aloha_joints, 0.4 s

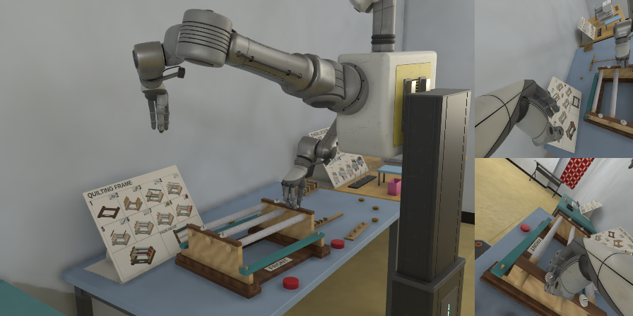R joints 65 53 -110 121 42 -19 13, 436 -89 170, 0 0 -100, 1 100 0, 15, tips 15 32 135, 26 65 136, 7 62 134, -11 46 61. L joints 75 106 -72 121 113 -48 -12, 534 429 530, 0 0 -100, -76 64 0, 28, tips 15 -28 134, 25 -73 135, 7 -73 135, -11 -73 131. Torso joints 931. Base. Camera -598 1245 739, 69 -69 -22, -71 -70 -3
[1.313, 1.858, -1.251, 2.111, 1.980, -0.830, -0.208, 0.27, 0.015, -0.028, 0.134, 0.025, -0.073, 0.135, 0.007, -0.073, 0.135, -0.011, -0.073, 0.131, 1.129, 0.933, -1.920, 2.105, 0.732, -0.329, 0.232, 0.15, 0.015, 0.032, 0.135, 0.026, 0.065, 0.136, 0.007, 0.062, 0.134, -0.011, 0.046, 0.061, 0.931, 0.000, 0.000, 0.000]

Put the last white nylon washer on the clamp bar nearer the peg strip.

[1.314, 1.858, -1.250, 2.111, 1.980, -0.831, -0.208, 0.27, 0.015, -0.028, 0.135, 0.025, -0.073, 0.135, 0.007, -0.073, 0.135, -0.011, -0.074, 0.131, 1.128, 0.932, -1.922, 2.103, 0.733, -0.329, 0.231, 0.22, 0.014, 0.028, 0.134, 0.027, 0.071, 0.135, 0.007, 0.069, 0.135, -0.011, 0.046, 0.061, 0.931, 0.000, 0.000, 0.000]
